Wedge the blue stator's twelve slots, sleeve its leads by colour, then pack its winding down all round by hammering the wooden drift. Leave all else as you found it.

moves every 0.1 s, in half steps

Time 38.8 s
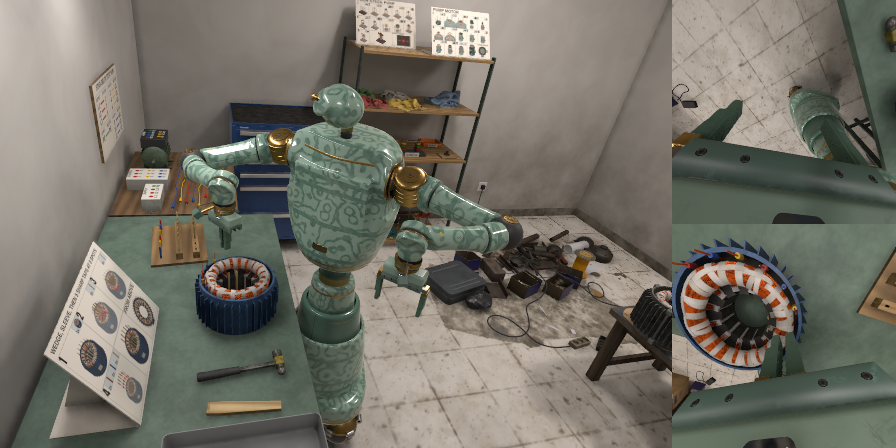C530 R430694539501600499422502563007e389649600 L561686474500600500413500549110e629635499

R439506604502454501500e493486632
R437510606502452501500
R434512602502452501500
R435514600500452500500
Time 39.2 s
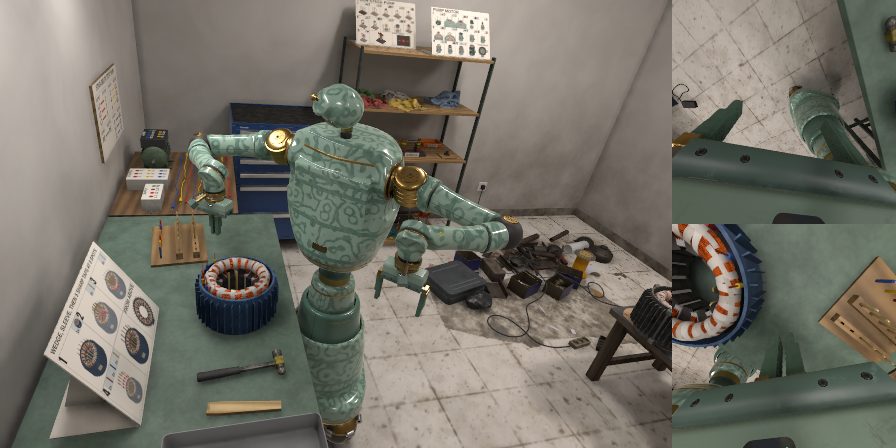C530 R416696561501600500406501533007e390642629 L561685474500600500413500549110e629635499

R433514599500452500500
R433514599499452502500
R433514599499450502500
R433514599500450500500
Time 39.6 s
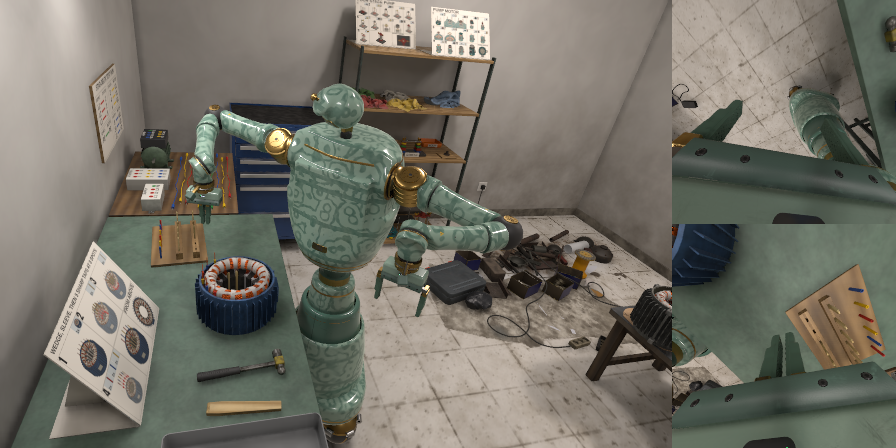C530 R403699579501600500400501502007e399621651 L561685474500600500413500549110e629635499

R434514598500454500500
R434518596499460502500e547460547
R442534584499472502500
R453552569499484502500
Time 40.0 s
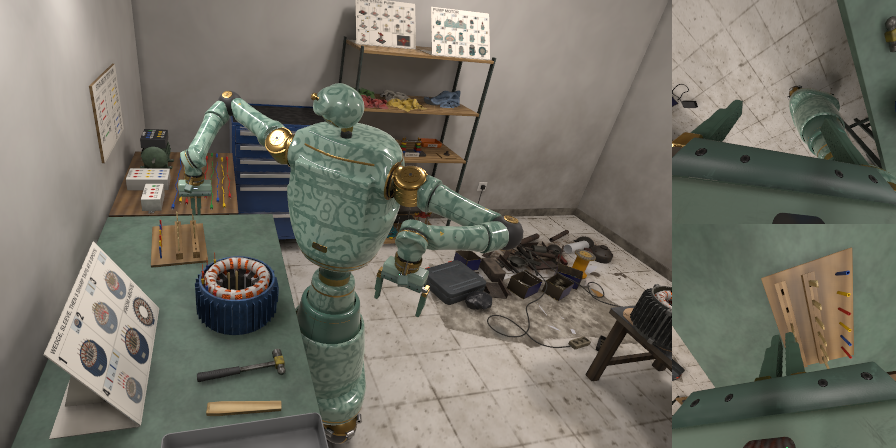C530 R388704602500600499405500470007e408612661 L561685474500600500413500549110e629635499

R471562542502492501500
R488558517502496501500
R499536502
hold
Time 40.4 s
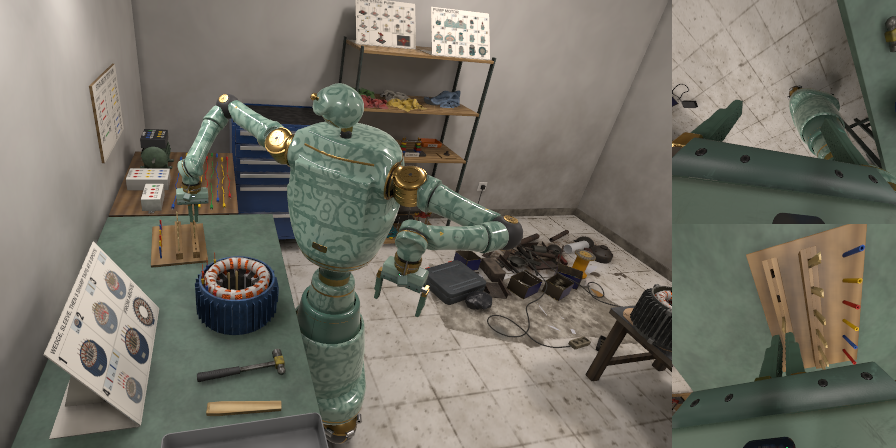C530 R384716607500600500406500466007e406615660 L561686474500600500413500549110e629635499

hold
hold
R500500500
hold
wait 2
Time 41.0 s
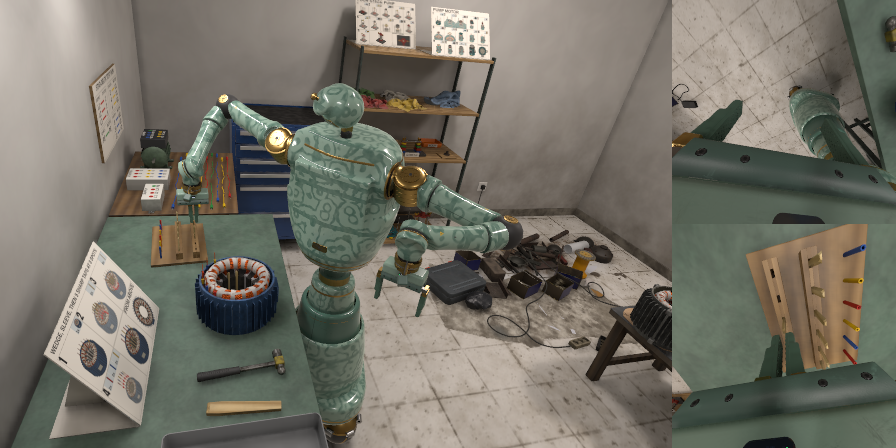C530 R384716607500600500406500466007e406615660 L561685474500600500413500549110e629635499

R498510499500500500507
R496524498
R498530499
R500528500
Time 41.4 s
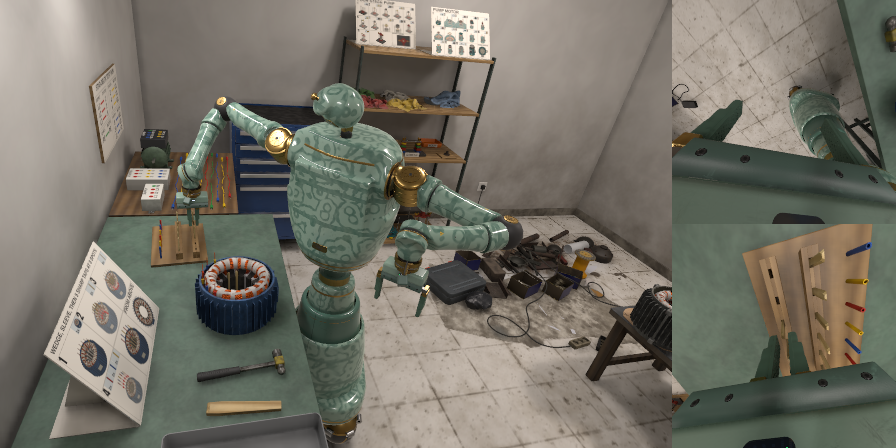C530 R383720607500600500406500466014e404617658 L561685474500600500413500549110e629635499

R500518500
hold
hold
hold
hold
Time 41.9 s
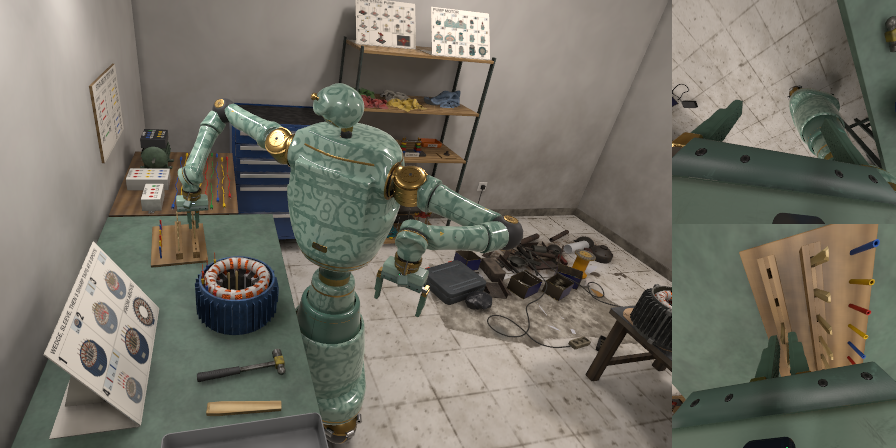C530 R383723607500600500406500466014e403618657 L561685474500600500413500549110e629635499

R500498500500500500486
hold
hold
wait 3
R499488502
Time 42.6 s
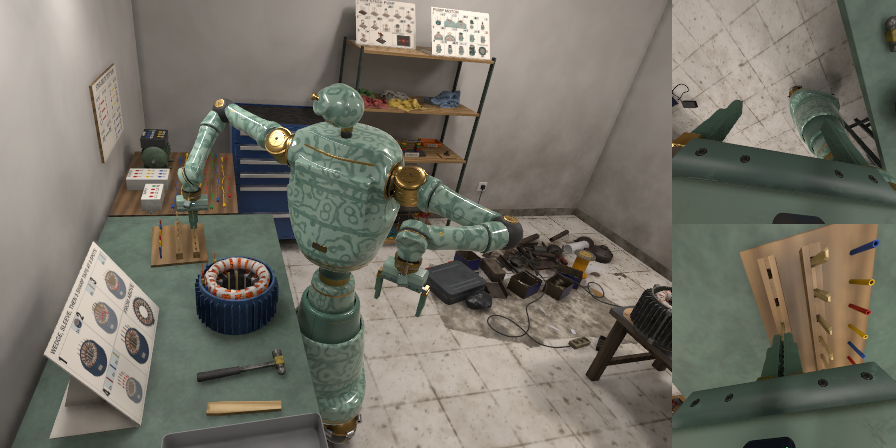C530 R383722607500600500406500466003e403618657 L561685474500600500413500549110e629635499

R502474501
R502460501
R503448499e521482518
R506426492e527474523
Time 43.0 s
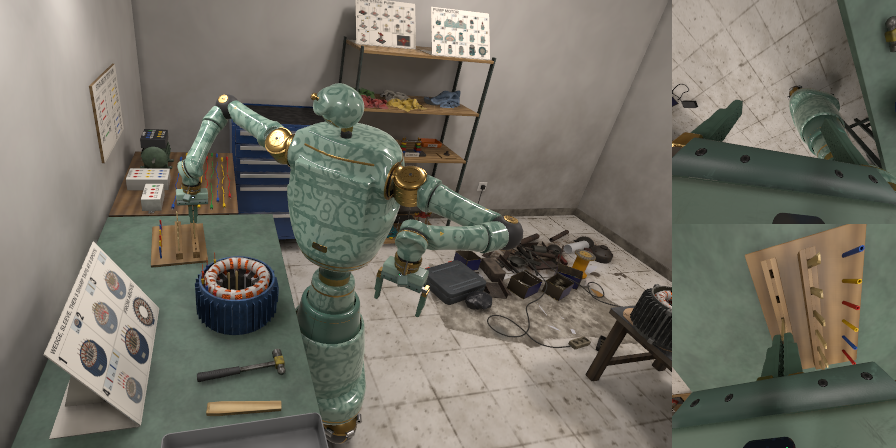C530 R383714607500600500406500466003e407614660 L561686474500600500413500549110e629635499

R513410480500502500500e525472517
R533416455501508498500
R550430430501512498500
R559446414501518498500
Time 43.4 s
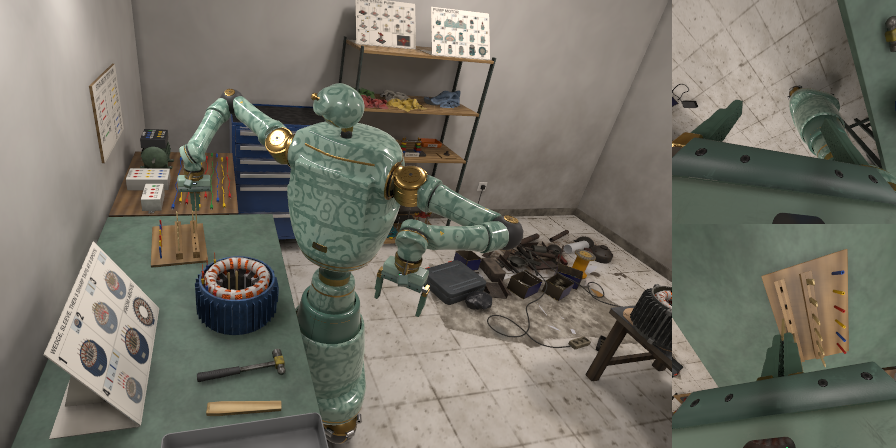C530 R390697598500600500404500471003e409610661 L561685474500600500413500549110e629635499

R564458408501522498500
R567464405500522500500e445558446
R568464403498522499500e441582431
R566462402498524499500
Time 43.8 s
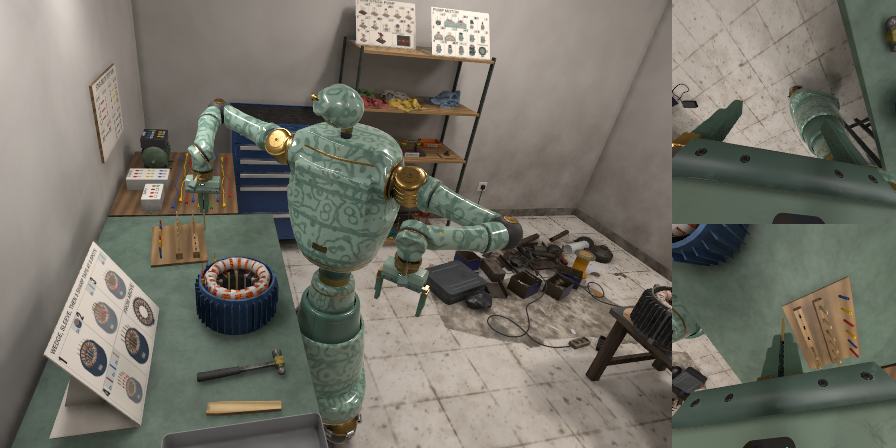C530 R403688578499600500401499487003e398621650 L561686474500600500413500549110e629635499

R566464404499524497500e445630387
R566464404499524497500e458618362
R565464402500524500500e470578348
R564470397500524500500e483534344
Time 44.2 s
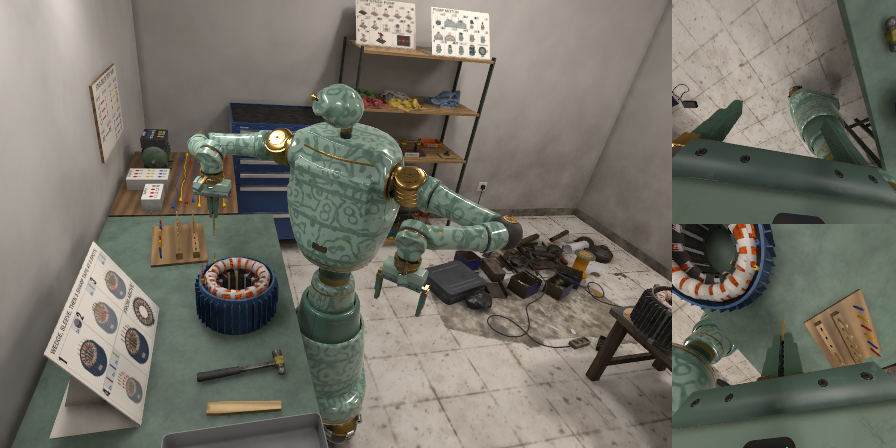C530 R417680558501600500400501505003e389643622 L561685474500600500413500549110e629635499

R561474394500524500500e494500353
R551482392498522499500e506486365
R545494391497522501500
R535520404498518499500
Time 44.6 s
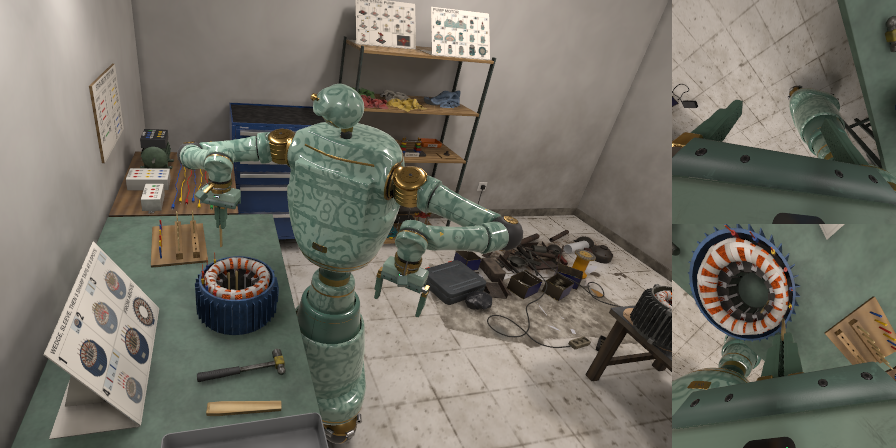C530 R429676535500600500402500521003e389642592 L561686474500600500413500549110e629635499

R525544422498512499500
R513570455
R503582484e519572502
R498568499e513564515
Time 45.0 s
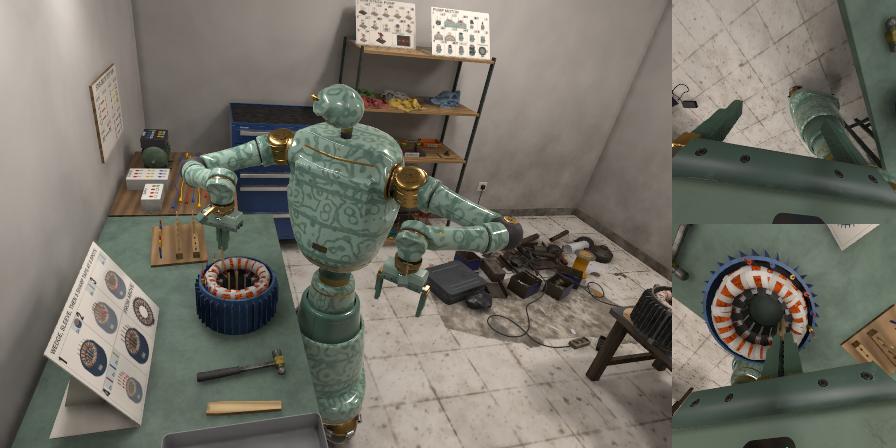C530 R432687524500600500404500526003e394652584 L561686474500600500413500549110e629635499

R497546501
R499532502
R499526502
R499516502
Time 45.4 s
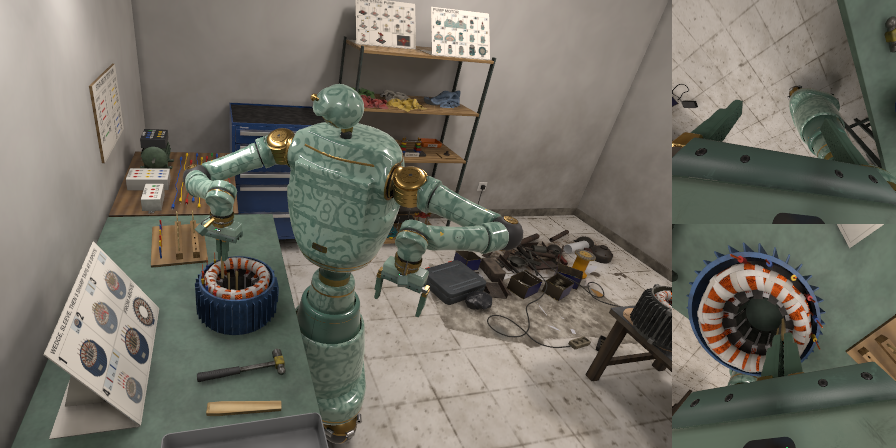C530 R432697524500600500404500527003e396659585 L561686474500600500413500549110e629635499

hold
hold
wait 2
R499504502
R499510502
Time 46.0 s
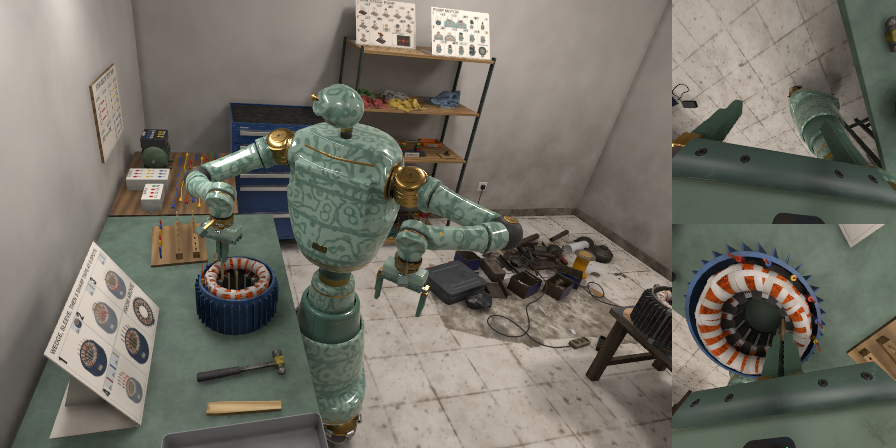C530 R432698524500600500404500527003e396659586 L561685474500600500413500549110e629635499

R499512502
R499510502
R500512500
R500512500
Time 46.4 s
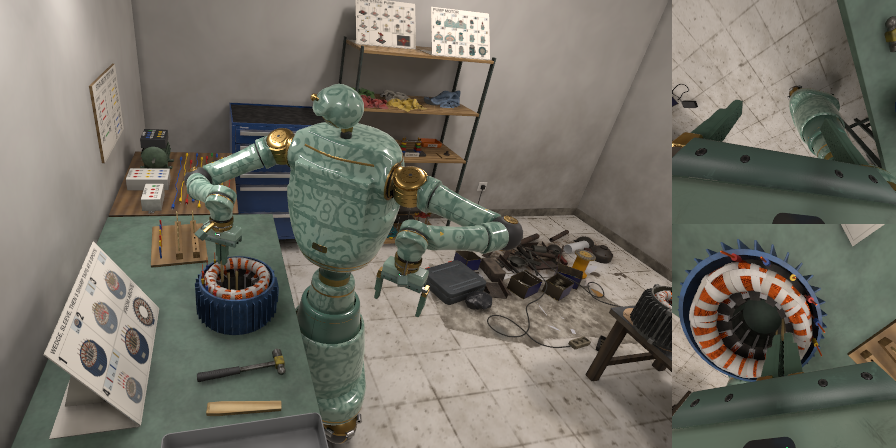C530 R431701524500600500404500527003e397661586 L561685474500600500413500549110e629635499

R502508501
hold
hold
hold
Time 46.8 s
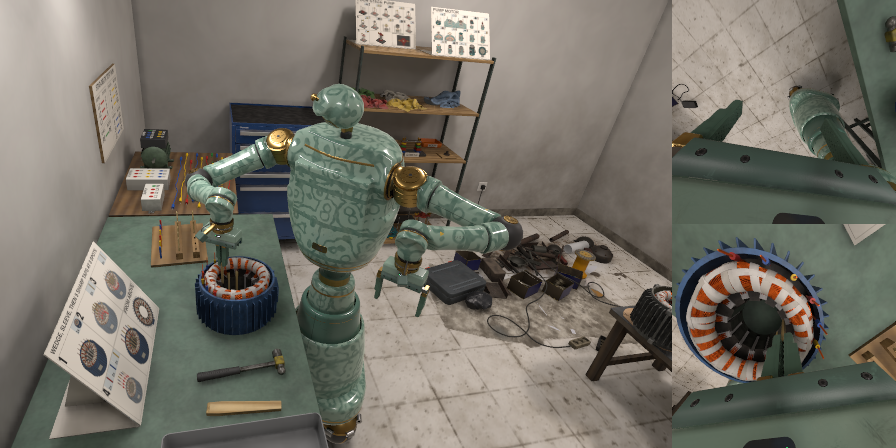C530 R432702524500600500404500527003e397662587 L561686474500600500413500549110e629635499

R500528500
R500556500502500501500e519542511
R500566500e523548512
R500556500e519540512
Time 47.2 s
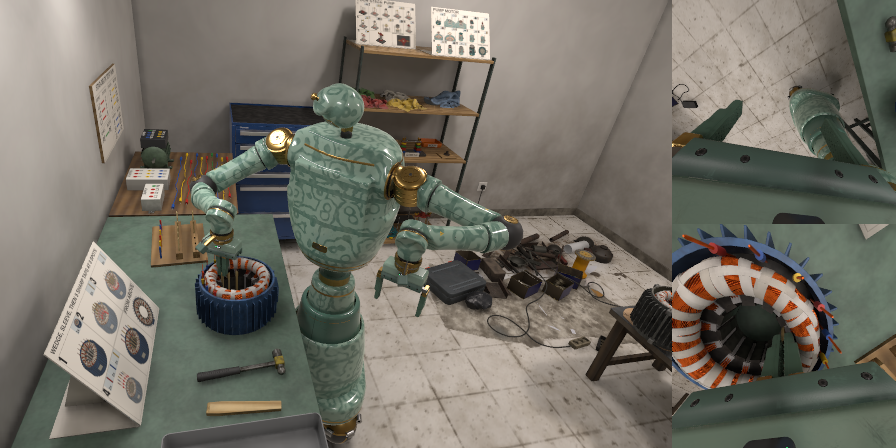C530 R432713524500600501404500527004e400669588 L561686474500600500413500549110e629635499

R500534500
R500510500
hold
hold
R500500500500500500510
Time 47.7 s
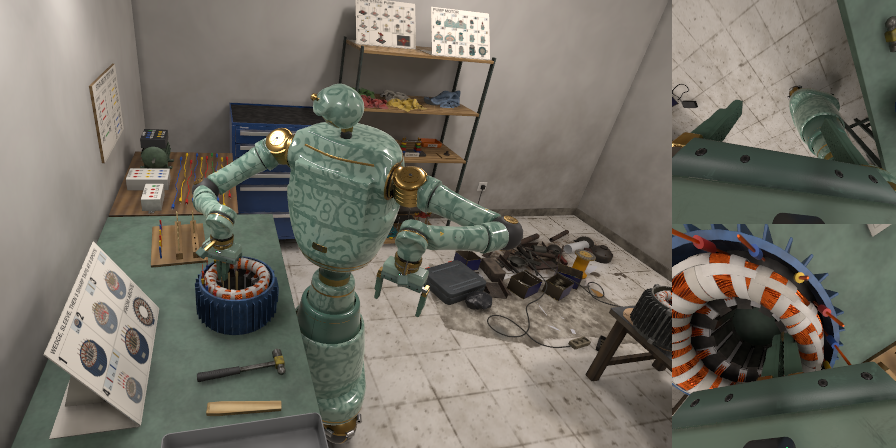C530 R432716524500600501404500527003e401672589 L561685474500600500413500549110e629635499

R500500500500500500505
hold
hold
R500500500
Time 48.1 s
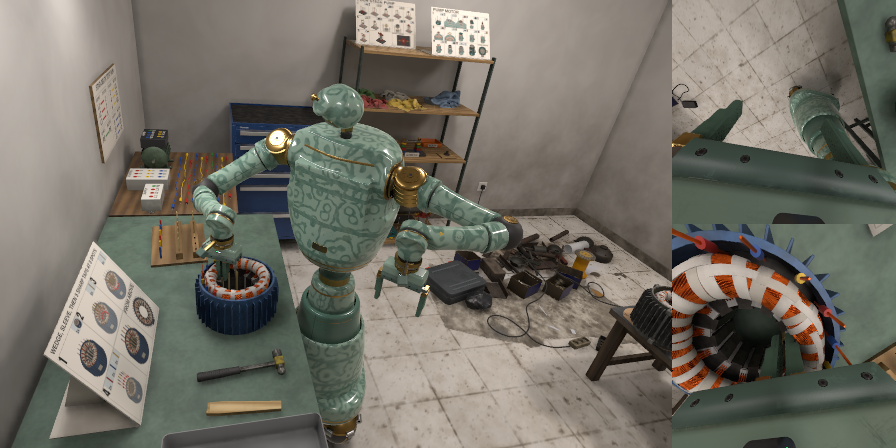C530 R432716524500600501404500527006e402672589 L561686474500600500413500549110e629635499

hold
hold
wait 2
R500478500
R502452501
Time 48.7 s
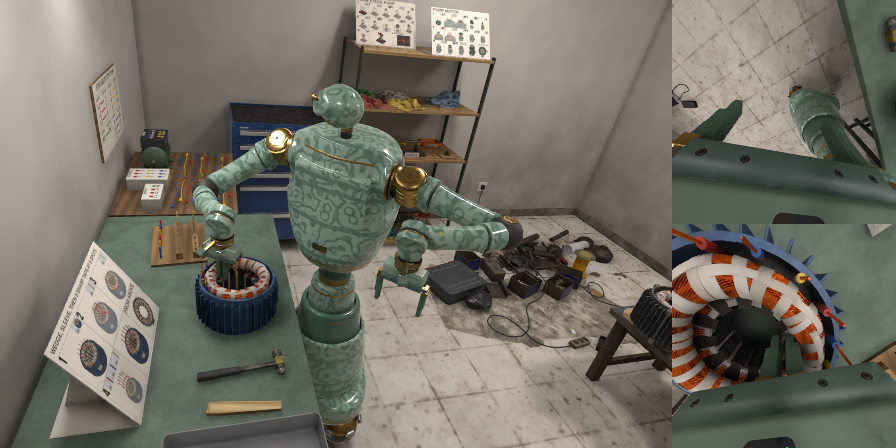C530 R432714524500600501404500527007e401671589 L561686474500600500413500549110e629635499

R503420503
R502404512500496500500
R492418538500484500500e471446518
R481448568501472498500
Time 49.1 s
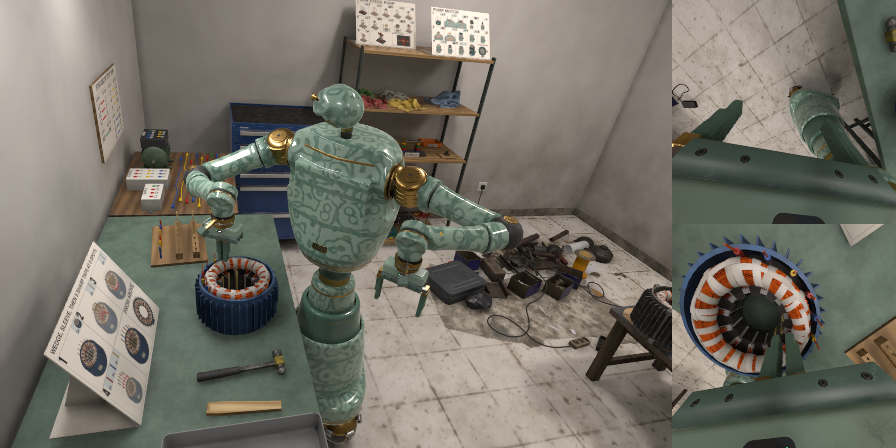C530 R431697527500600500402500522007e395658588 L561686474500600500413500549110e629635499

R470478594501452498500
R462496608502434501500
R457506610502424501500e492500625
R452508606503420499500e500490631
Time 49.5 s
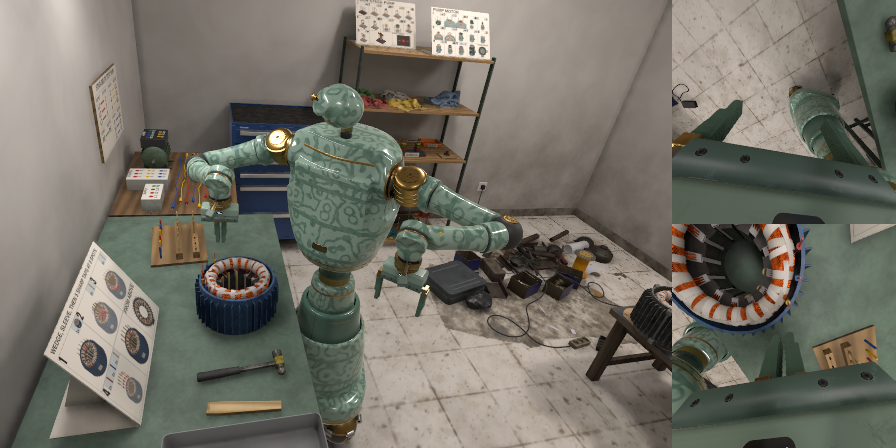C530 R424695548500600500402500479007e391656611 L561686474500600500413500549110e629635499

R447510601503420499500e506470636
R444512600500422500500e514434635
R445512592502428501500e511378616
R450510581502432501500e514320583
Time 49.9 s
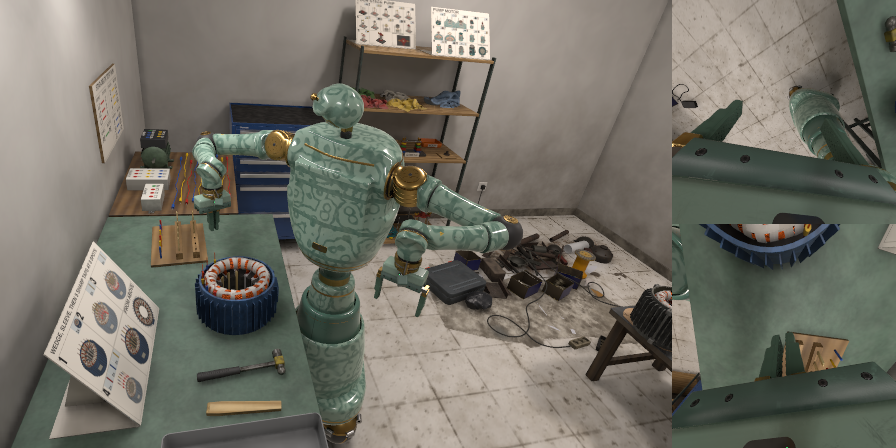C530 R412697569500600500428500430007e393642639 L561685475500600500413500549110e629635499

R449510578500432500500
R444510585498428499500
R439510591498424499500
R437510595498422499500
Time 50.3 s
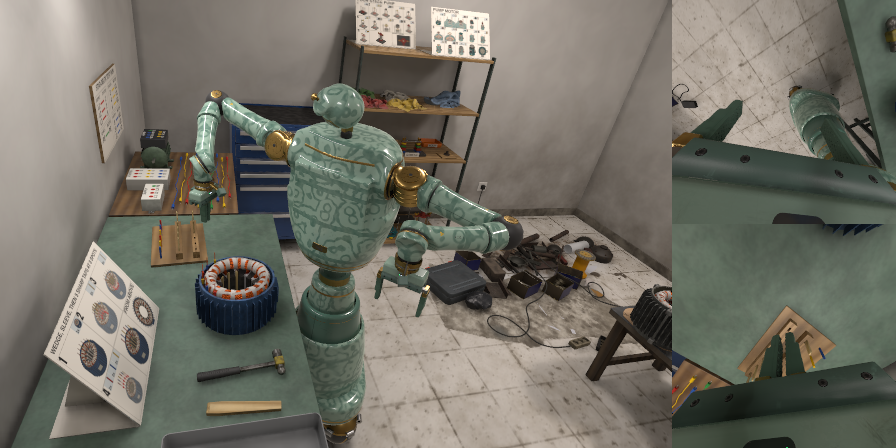C530 R400700587500600500474500403007e401607649 L561686474500600500413500549110e629635499

R436512597498424499500
R435514598499428502500
R439524596499440502500
R445542585502460501500
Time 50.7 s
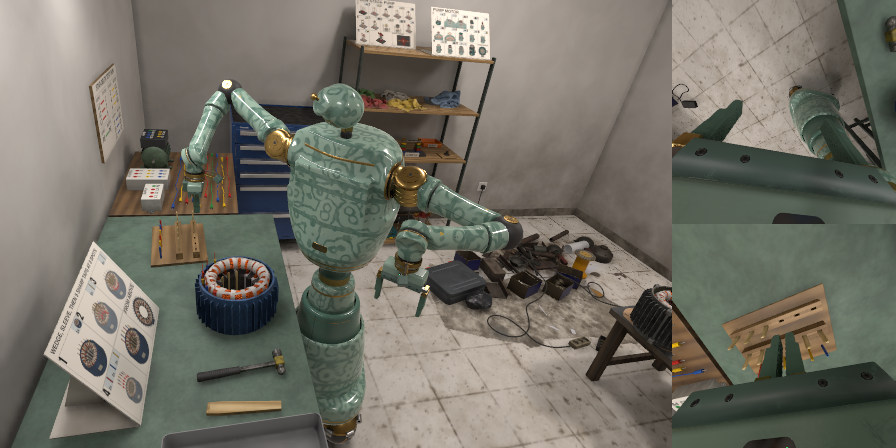C530 R388703605500600499520499402007e410600657 L561686474500600500413500549110e629635499

R460558561502478501500
R480566531
R493552510
R499524502
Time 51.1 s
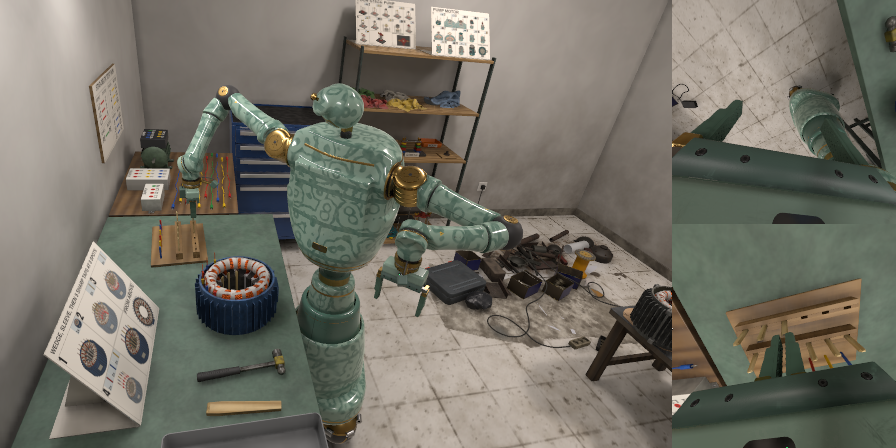C530 R381716616500600500533500406007e407606657 L561685474500600500413500549110e629635499

hold
R503500499
hold
hold
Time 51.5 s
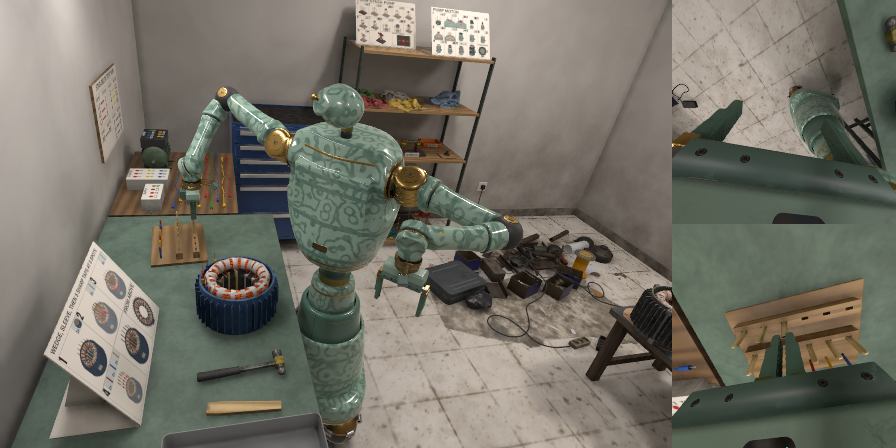C530 R381717616500600500533500406007e407606656 L561685474500600500413500549110e629635499

hold
R502510501500498500512
R503520499
R500528500
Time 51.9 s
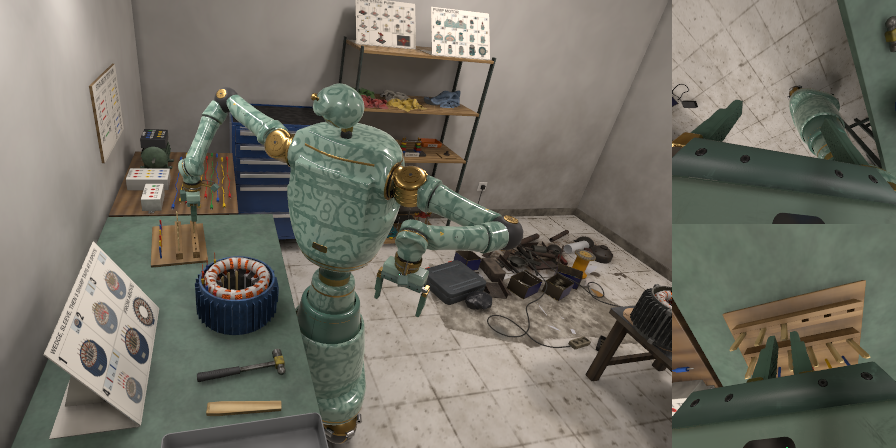C530 R381719616500600500534500406019e406608656 L561685474500600500413500549110e629635499

R500528500
R500518500
hold
hold
hold
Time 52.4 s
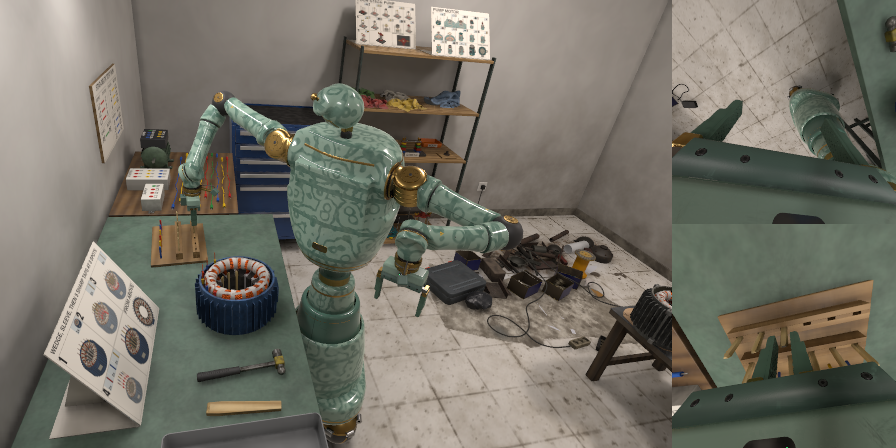C530 R381723616500600500534500406019e404611655 L561685474500600500413500549110e629635499

R500500500500500500481
hold
hold
hold
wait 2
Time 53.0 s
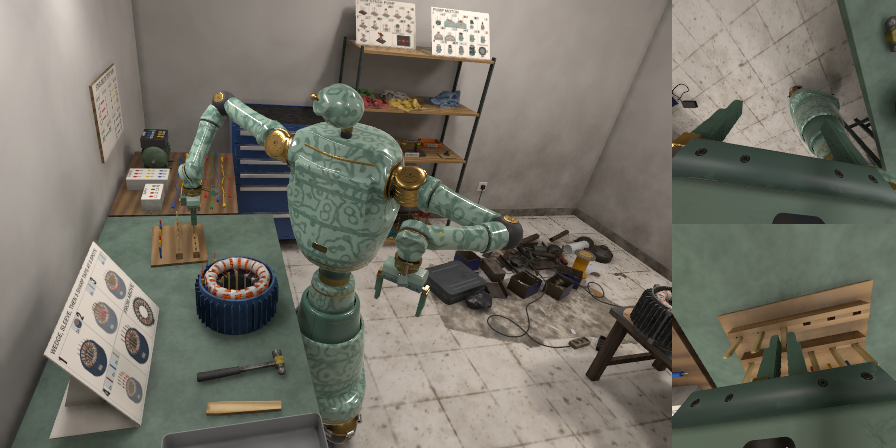C530 R381723616500600500534500406010e404611655 L561685474500600500413500549110e629635499

R500488500
R502474501
R502460501
R503446499e524470515
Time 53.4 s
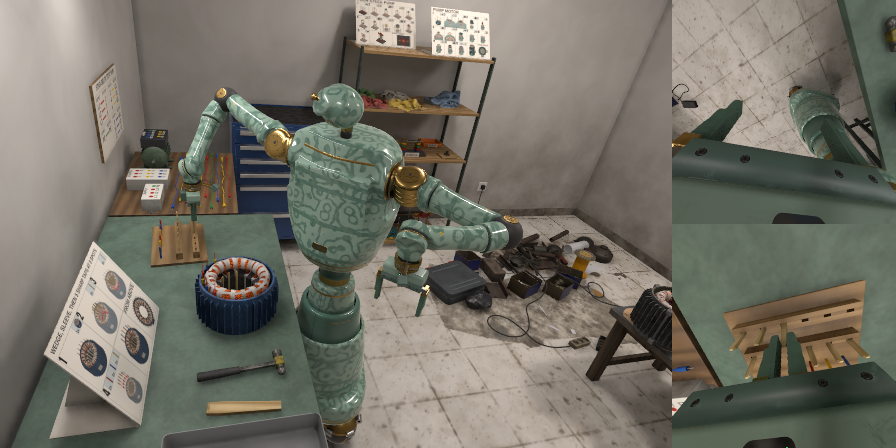C530 R381717616500600500534500406010e406607656 L561685474500600500413500549110e629635499

R506426492
R514412478
R531416453
R549430427501502498500
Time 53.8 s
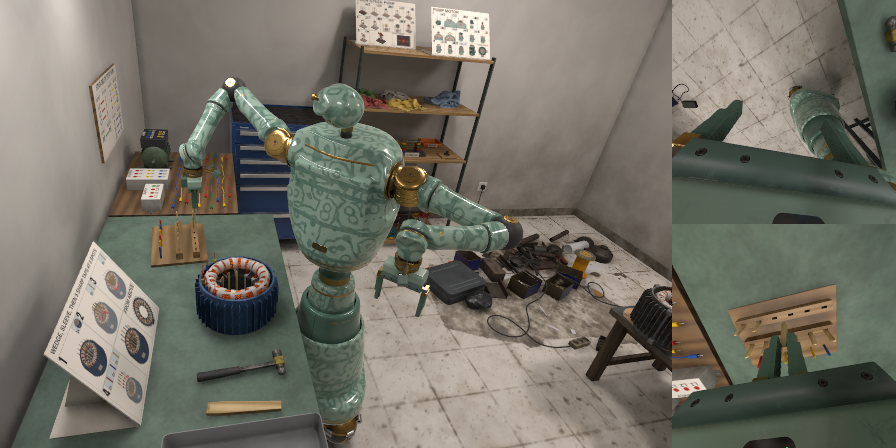C530 R386700609499600500534500406010e412598658 L561685474500600500413500549110e629635499

R561448411
R564460403499504497500
R565466400
R565468402e452538460
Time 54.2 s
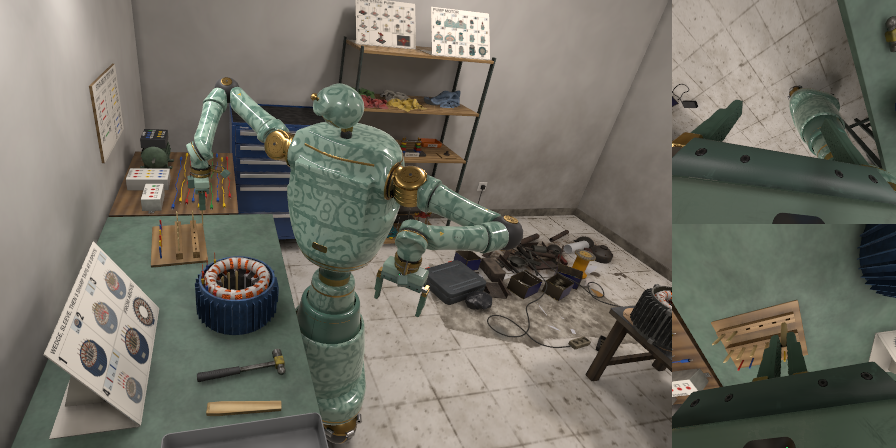C530 R399690588500600500532500405010e407597652 L561685474500600500413500549110e629635499

R556472415500502500500
R548476429e453558458
R544480434e453566458
R539480441498502499500e464536447
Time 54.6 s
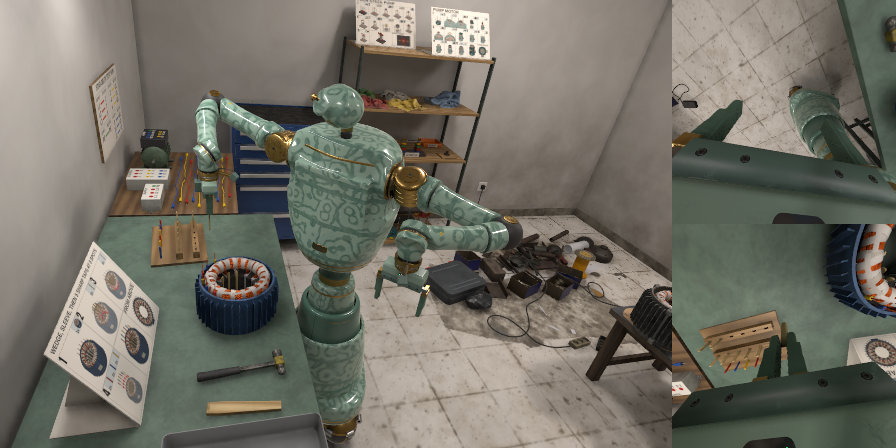C530 R409685573499600500530500405010e397609643 L561685474500600500413500549110e629635499

R535480445498504499500e483470434
R537480444e496434420
R540480437e501434411
R548476419499502497500e508434390
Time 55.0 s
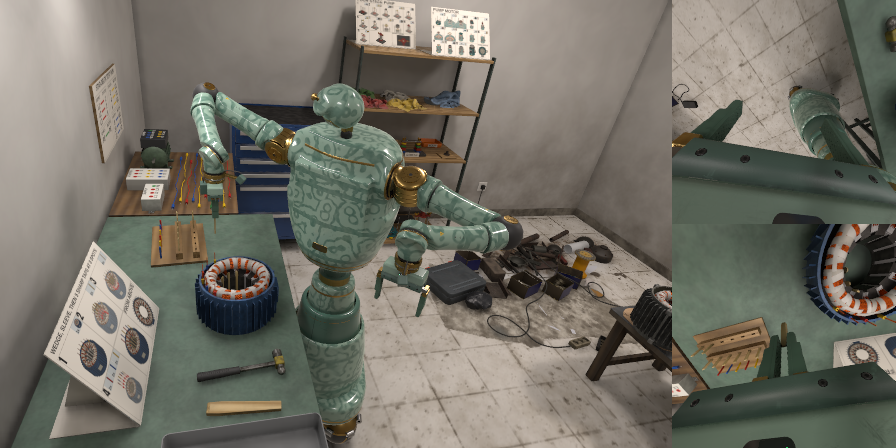C530 R417681561499600501528501404010e395599626 L561686474500600500413500549110e629635499

R552476400
R552478390498504499500
R550484384e517488381
R543492381496502498500e505528389
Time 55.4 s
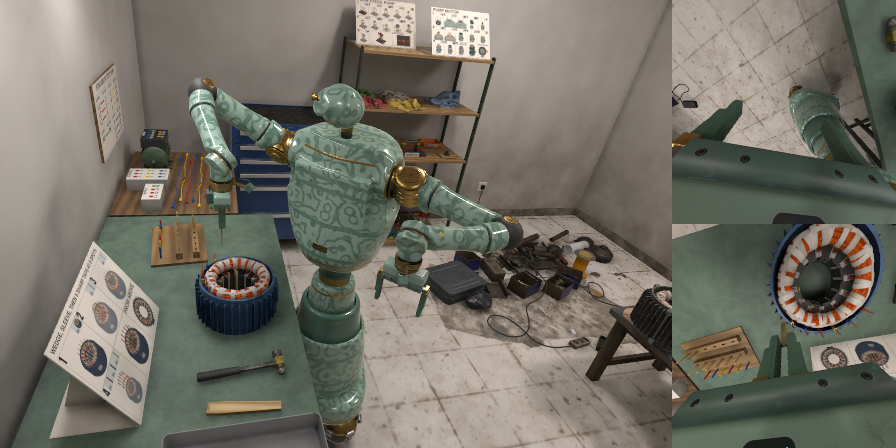C530 R428677537500600501526501403010e400589598 L561686474500600500413500549110e629635499

R532504385e503544397
R523524397496502498500e510542406
R518548418
R507572453
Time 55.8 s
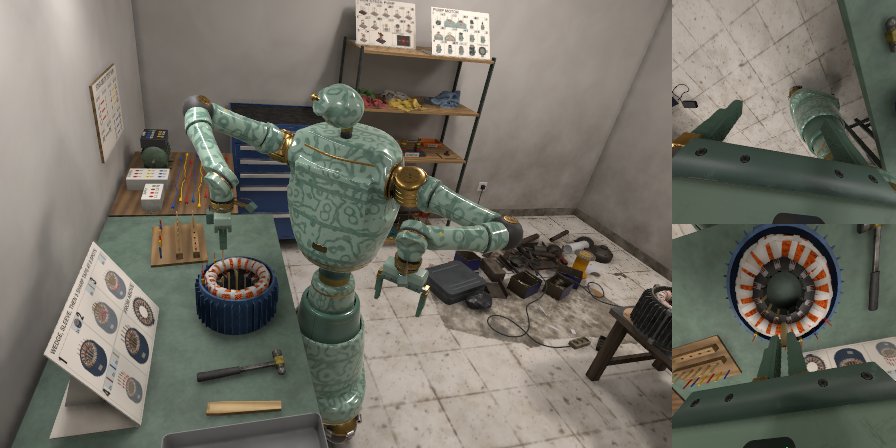C530 R433684518501600501525501403010e402597577 L561686474500600500413500549110e629635499

R500578480e496552463
R496562494e489544484
R494542498e493530491
R498530499e497520492
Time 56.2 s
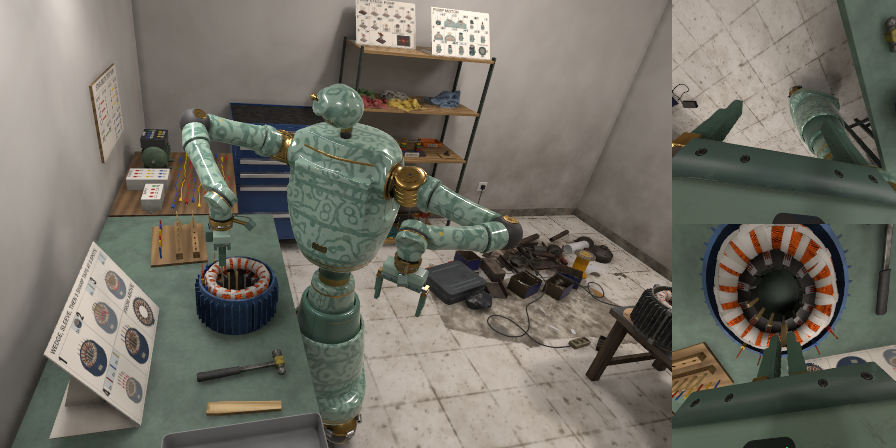C530 R432695517501600500525500403010e401606572 L561685474500600500413500549110e629635499

R500522500e495520496
R499512502e496514498
R497504501e500500500
Re500500500
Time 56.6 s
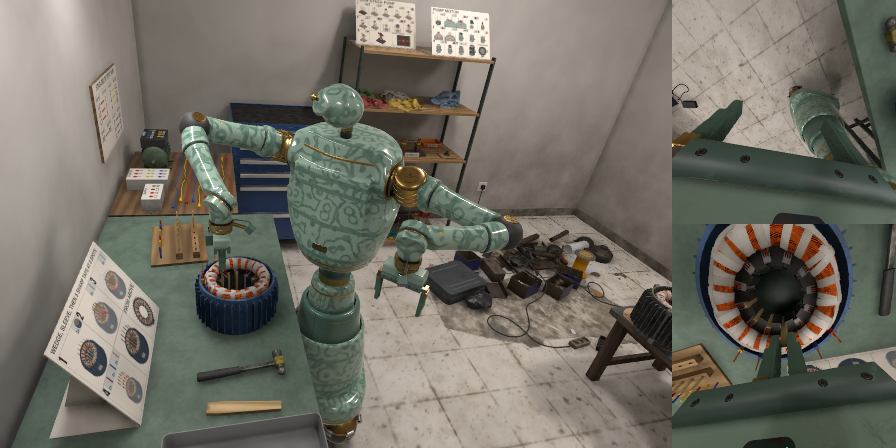C530 R432699517500600500525500403010e400609572 L561686474500600500413500549110e629635499

hold
hold
R494500504498502499500
R489502506
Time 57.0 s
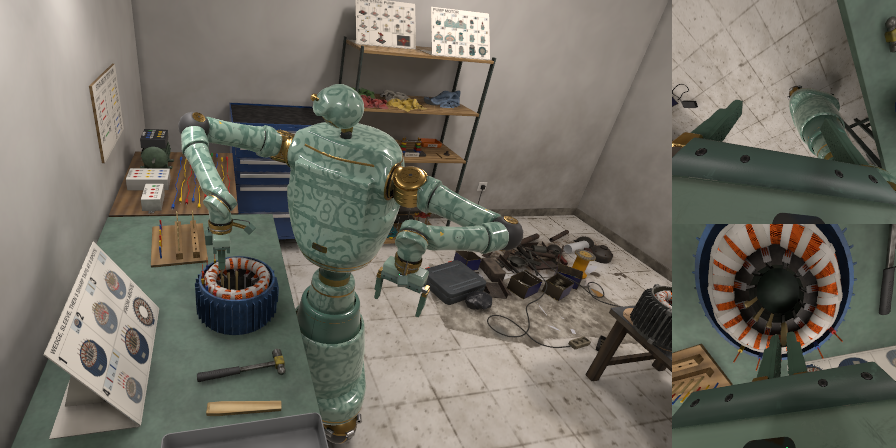C530 R431699517500600499524499403010e400609572 L561686474500600500413500549110e629635499

R491502505498502499500
hold
hold
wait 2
R500500500
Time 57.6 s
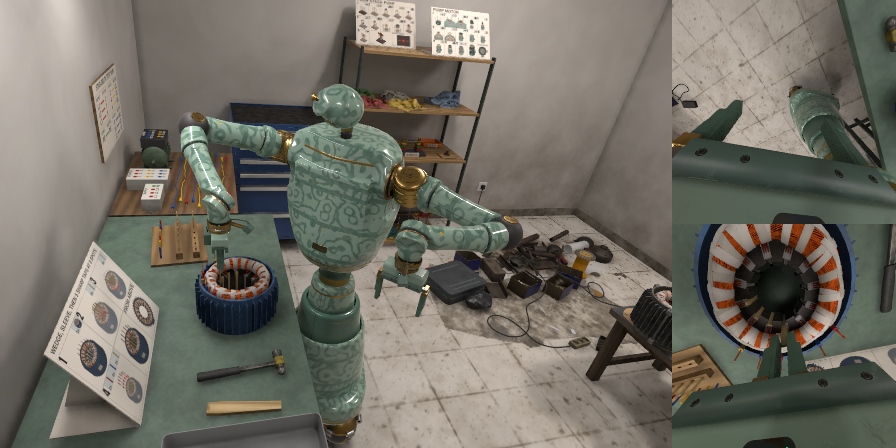C530 R430699517501600498523498403010e399610573 L561686474500600500413500549110e629635499

R500504500
R502508501
R502510501
R500512500
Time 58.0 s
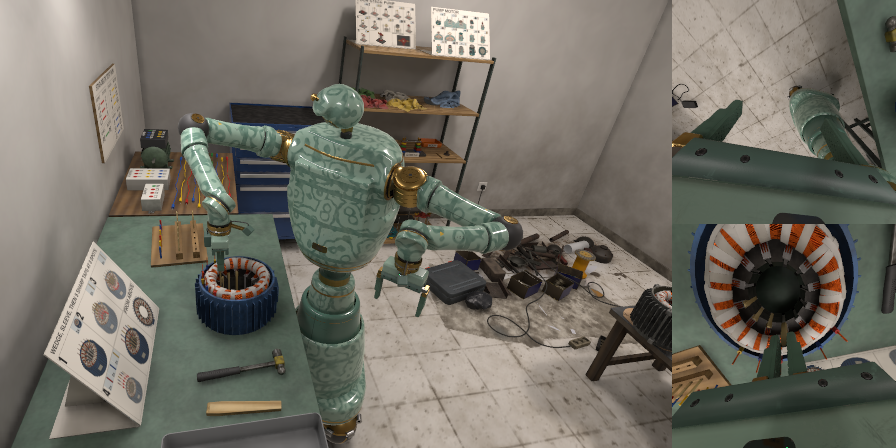C530 R430701517501600498523498403010e399610573 L561686474500600500413500549110e629635499

R500512500
R500508500
hold
hold
hold
